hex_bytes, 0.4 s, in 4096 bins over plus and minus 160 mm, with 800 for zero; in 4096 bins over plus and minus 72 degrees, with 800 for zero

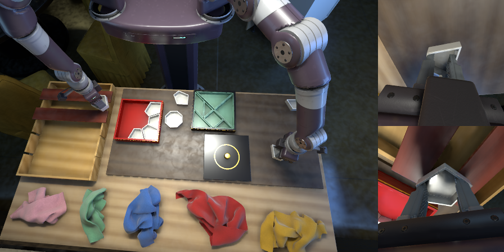R -419 755 390, 0 100 0, -66 0 75, 48. L 337 776 161, 1 100 0, 38 0 92, 24. Base. Camera 1645, -3 94 34, 100 3 0

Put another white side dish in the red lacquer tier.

8008008008008008006C3C927E26DB7F98087AFAB0800800800
